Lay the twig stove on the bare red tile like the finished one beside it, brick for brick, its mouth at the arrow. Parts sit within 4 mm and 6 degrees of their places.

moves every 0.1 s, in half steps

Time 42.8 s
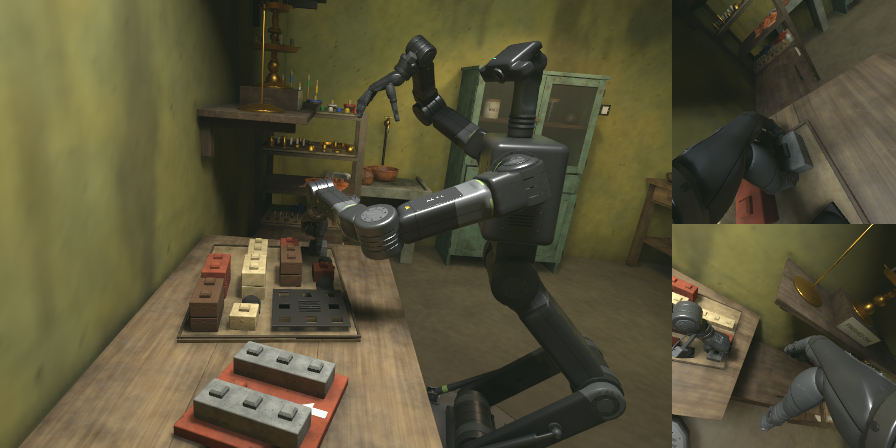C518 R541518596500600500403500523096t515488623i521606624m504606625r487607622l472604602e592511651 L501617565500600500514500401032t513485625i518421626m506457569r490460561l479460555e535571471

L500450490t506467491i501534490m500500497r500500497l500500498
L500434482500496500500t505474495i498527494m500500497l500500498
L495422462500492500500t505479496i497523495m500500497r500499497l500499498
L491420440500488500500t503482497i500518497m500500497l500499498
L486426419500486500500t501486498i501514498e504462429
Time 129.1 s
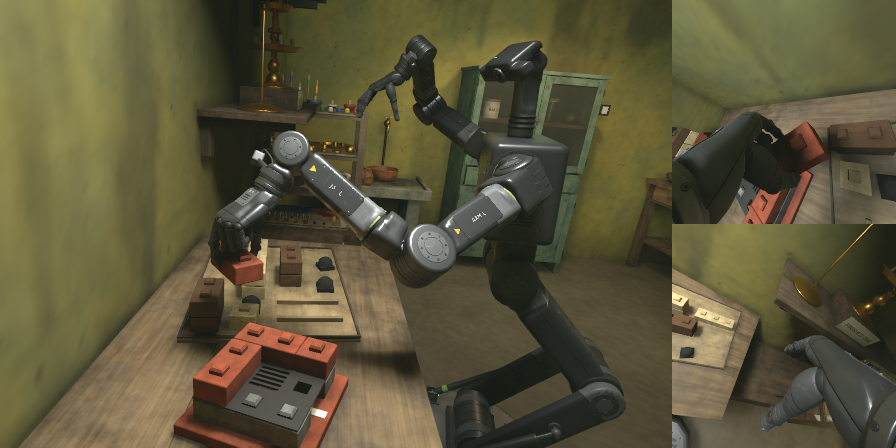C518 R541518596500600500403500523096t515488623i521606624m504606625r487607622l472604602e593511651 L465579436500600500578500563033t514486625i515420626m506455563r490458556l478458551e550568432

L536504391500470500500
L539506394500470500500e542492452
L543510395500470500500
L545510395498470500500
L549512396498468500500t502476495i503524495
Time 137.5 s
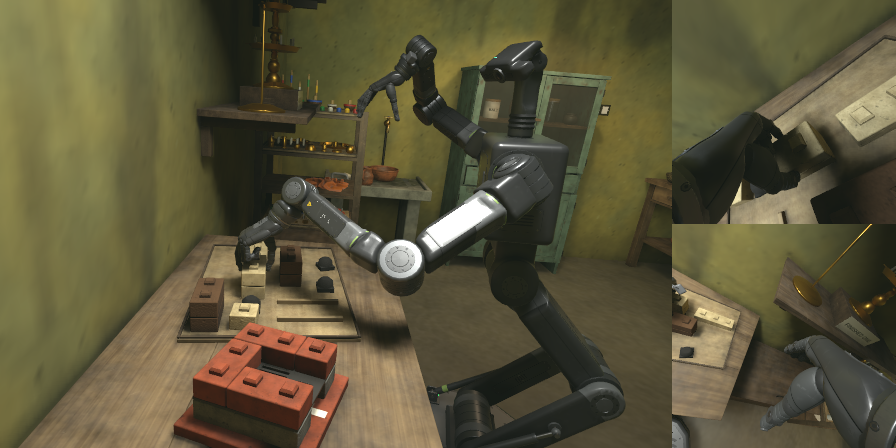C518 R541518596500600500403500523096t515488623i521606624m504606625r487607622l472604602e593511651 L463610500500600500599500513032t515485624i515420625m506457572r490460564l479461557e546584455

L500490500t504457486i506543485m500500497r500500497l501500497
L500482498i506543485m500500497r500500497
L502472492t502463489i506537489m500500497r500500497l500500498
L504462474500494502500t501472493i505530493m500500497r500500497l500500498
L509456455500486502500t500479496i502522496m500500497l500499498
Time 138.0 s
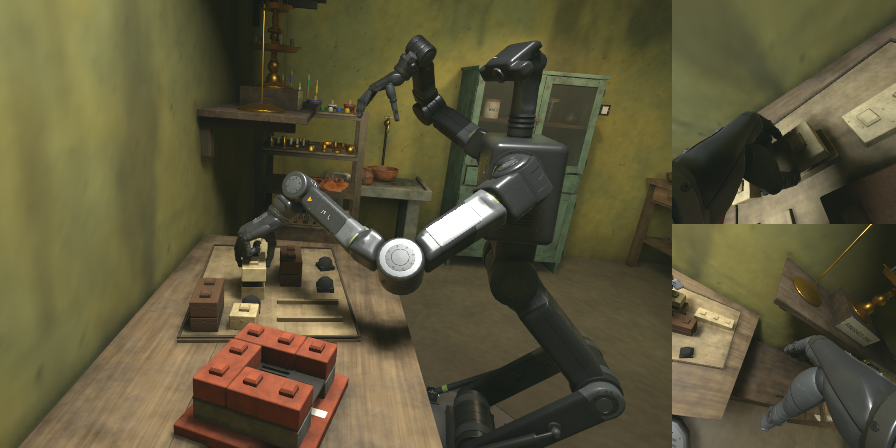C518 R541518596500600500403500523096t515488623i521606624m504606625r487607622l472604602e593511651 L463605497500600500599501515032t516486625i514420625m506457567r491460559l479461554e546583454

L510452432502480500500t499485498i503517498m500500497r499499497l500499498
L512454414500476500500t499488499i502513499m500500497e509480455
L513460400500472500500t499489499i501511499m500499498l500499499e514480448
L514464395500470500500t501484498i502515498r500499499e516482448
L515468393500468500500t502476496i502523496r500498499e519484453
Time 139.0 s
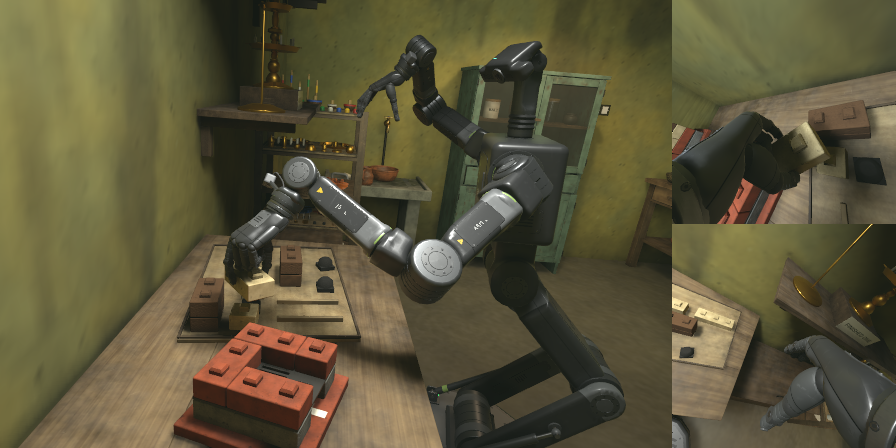C518 R541518596500600500403500523096t515488623i521606624m504606625r487607622l472604602e593511651 L469591446499600500579501562033t515486625i515421625m506455563r490457556l478458551e554575431

L515480393500468500500t502475495i503524495e520480468
L515482393500468500500t502478496i503522496e517480469
L515484391498468500500t502479496i502520496e517480473
L515484391498468500500t502480496e514478476
L515484393498468500500t502478496i501521496
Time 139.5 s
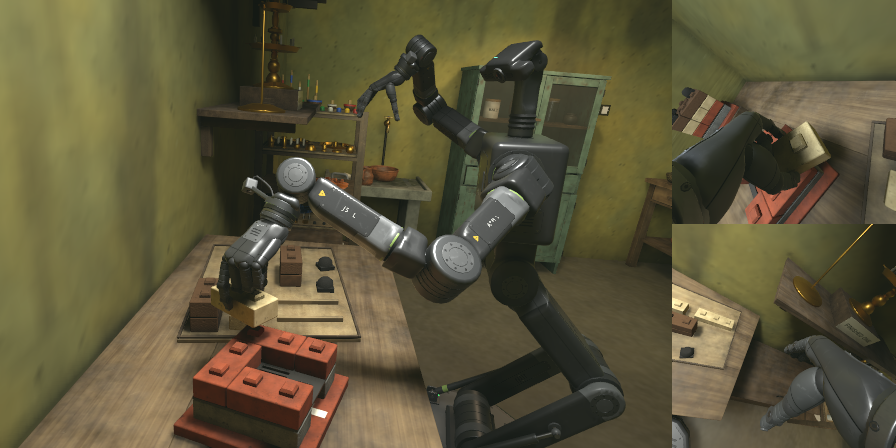C518 R541518596500600500403500523096t515488623i521606624m504606625r487607622l472604602e593511651 L472588417500600500558500581034t515486624i516420625m506455562r490457556l478458551e559570423

L515486391500468500500t502474495i502525495
L514490395500470502500t503471494i503528494
L515494401500472502500t502471494
L514496415498476500500
L512500433498480500500
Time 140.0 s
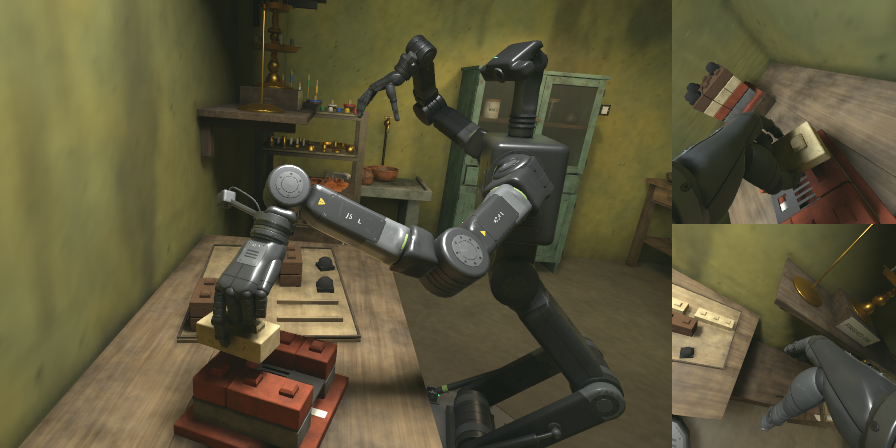C518 R541518596500600500403500523096t515488623i521606624m504606625r487607622l472604602e593511652 L475588392500600500537499593034t515486625i516421625m506455562r490457556l478458551e560565420

L506504456498486500500
L504506472498490501500
L504502491t503472494i502526494
hold
hold
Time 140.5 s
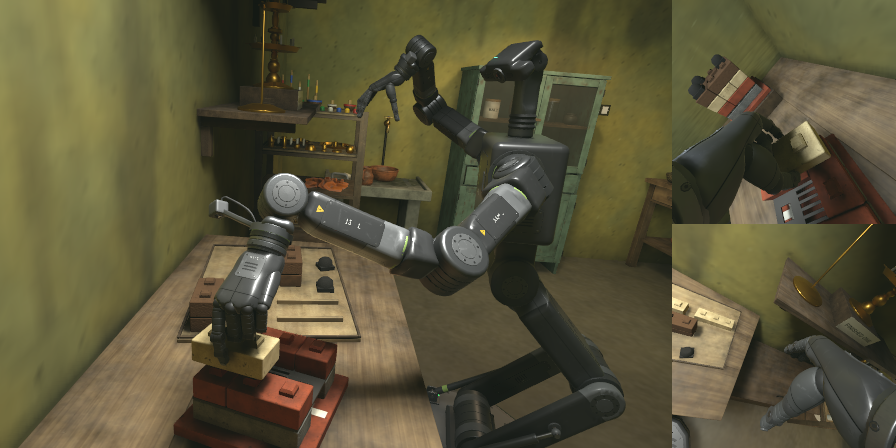C518 R541518596500600500403500523096t515488623i521606624m504606625r487607622l472604602e593511652 L476590387500600500531501595034t516486624i515421625m506455562r490457556l478458551e560565420

L502494500500500500500t502473495i502526495
L502494500
L501502502500498500500
L503514505502496500500t501475495i503524495
L503524505501494502500t501477496i503523496
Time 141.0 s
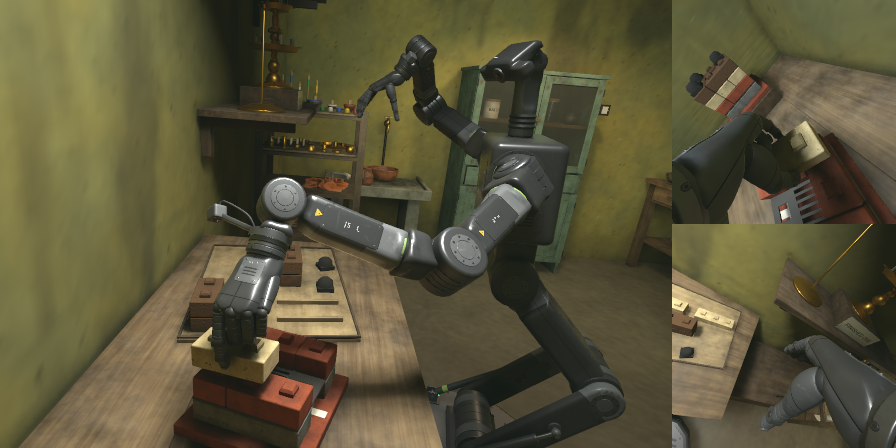C518 R541518596500600500403500523096t515488623i521606624m504606625r487607622l472604602e593511652 L476592387500600501530500596034t516486625i515420625m506455562r490457556l478458551e559565421

L503522503
L504516501
L502510500500500500500
L502506500
L502502500t501476495i502524495
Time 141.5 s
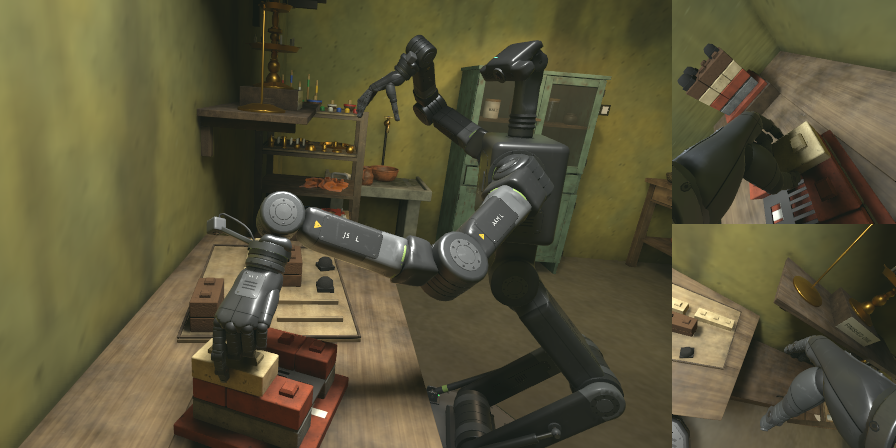C518 R541518596500600500403500523096t515488623i521606624m504606625r487607622l472604602e593511652 L476597387499600501529500596034t515486625i515420626m506455562r490457556l478458551e560567421

hold
hold
Lt502474495i503525495
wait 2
L503498503t501487498i501513498
Lt499500500i499500500
L502496500t500501500i500499500
L502494500t500502500i500499500
L501484502t500502500i500499500
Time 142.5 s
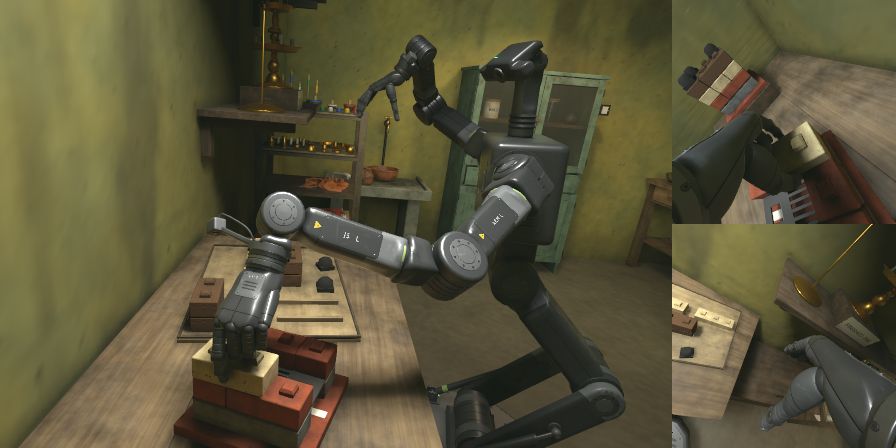C518 R541518596500600500403500523096t515488623i521606624m504606625r487607622l472604602e593511651 L476597387499600501528500596038t515489624i515418625m506455562r490457556l478458551e560567421

L501472504500502500500t500502500i500498500
L494452515500504500500t500507500i500492500m500501504r500501502l500501503
L487438530500508500500t500505500i500494500m500502507r500502506
L475436556500516500500i500497500m500501508r500501505l501502506
L463444580500524500500m500500506l500501503
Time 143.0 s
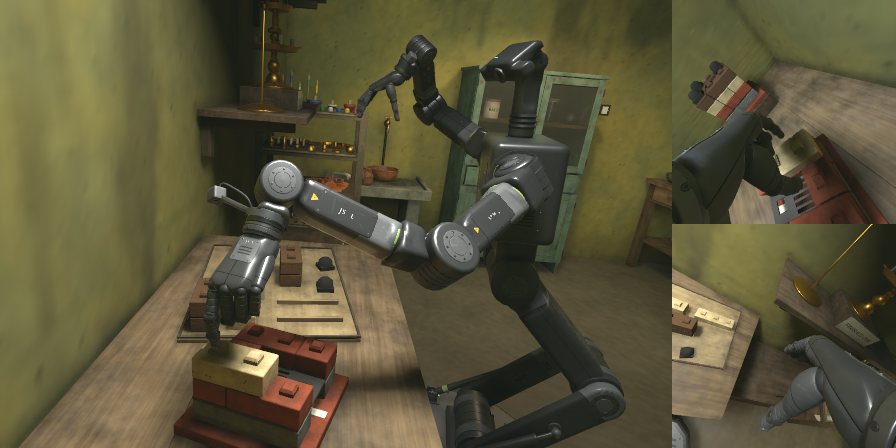C518 R541518596500600500403500523096t515488623i521606624m504606625r487607622l472604602e593511651 L472585395499600501536500593046t515495625i515412626m506457570r490459561l478460556e556564423

L456462599500530500500m500500505r500500502l500500503e469492528
L457476607500532500500r500500502l500500502
L459490614500534500500r500500502
L463498615500534500500r500500502
L468506618500536500500l501500501
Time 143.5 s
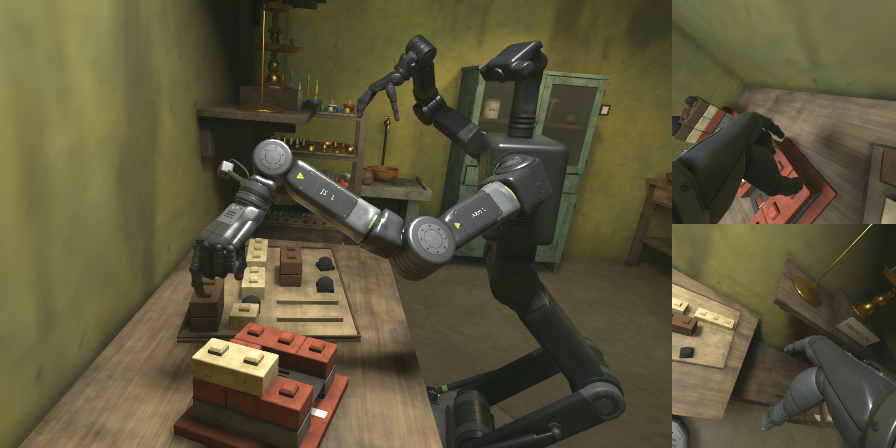C518 R541518596500600500403500523096t515488623i521606624m504606625r487607622l472604602e593511651 L461581422500600500561500579046t515495624i515412626m506457574r490459564l478460558e549564432

L474512619500534500500
L481518619500534500500r500501501
L487520618500534500500l500501501
L494524616500534500500r500501501e492522527
L497528616500534500500e494522527
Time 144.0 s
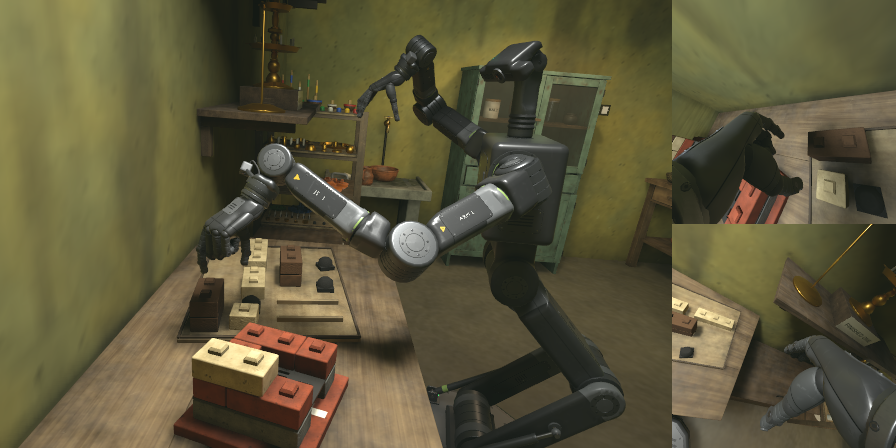C518 R541518596500600500403500523096t515488623i521606624m504606625r487607622l472604602e593511651 L456587452500600500582500557046t515495624i515412626m506457574r490460566l479461560e545570440

L502530615502534500500
L506530616502534500500
L512534614500532500500
L517536613500532500500
L520538609500532500500
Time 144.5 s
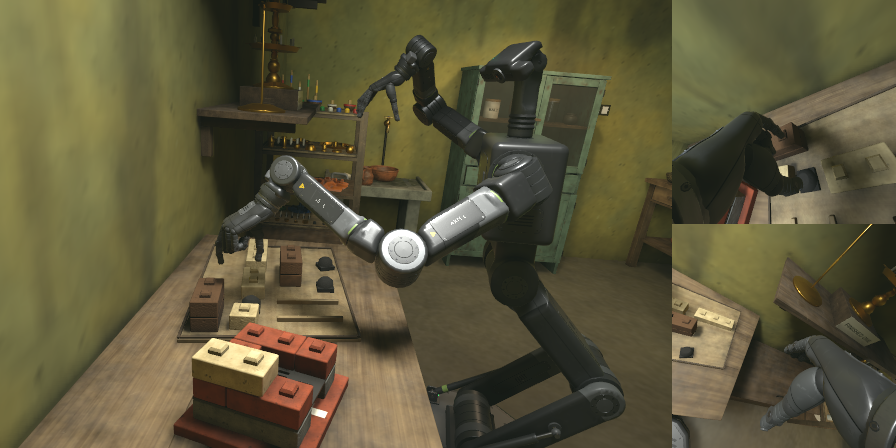C518 R541518596500600500403500523096t515488623i521606624m504606625r487607622l472604602e593511651 L458596481500600500595500531046t515495624i515412626m506457574r490460566l479461560e544577449

L521540602500528500500
L523536587502524500500
L521534571502520500500
L515528549500514500500
L510522527500508500500e503506505
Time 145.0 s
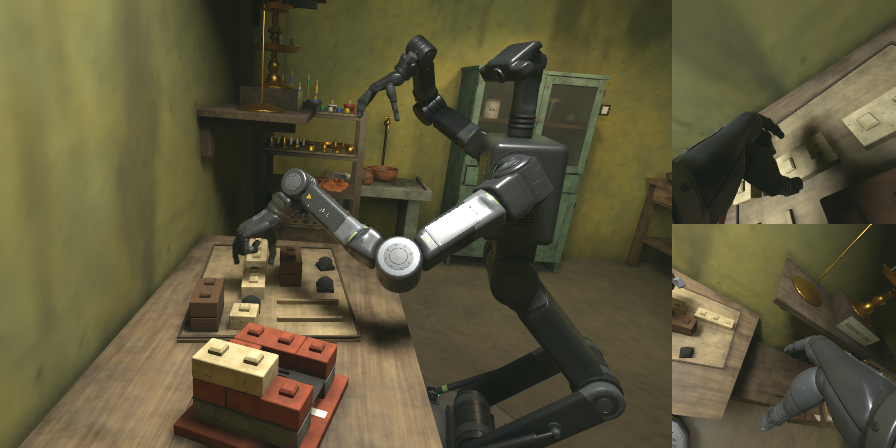C518 R541518596500600500403500523096t515488623i521606624m504606625r487607622l472604602e593511651 L463605499500600499599500514046t515495624i515412626m506457574r490460566l479461560e545583455

L506512512
L503502503
hold
hold
L500514500
L498532500
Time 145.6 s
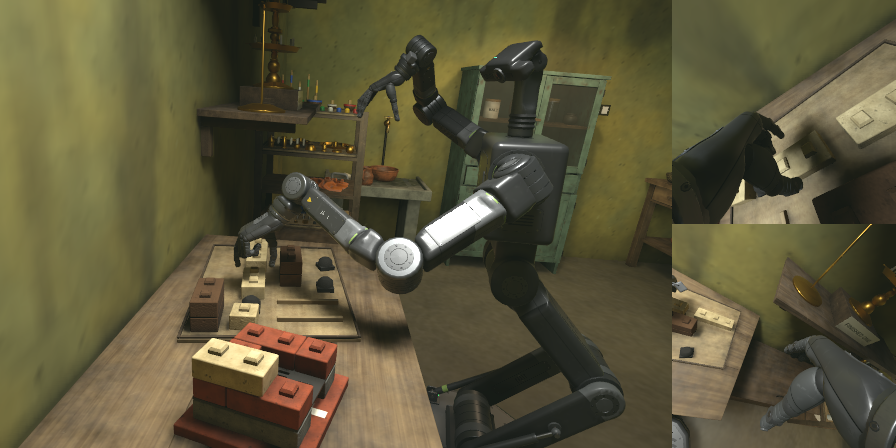C518 R541518596500600500403500523096t515488623i521606624m504606625r487607622l472604602e593511651 L463608500500600500599500513046t515495624i515412626m506457574r490460566l479461560e545584455

L500546500
L502544500
L502534500
L502524499
L502514499
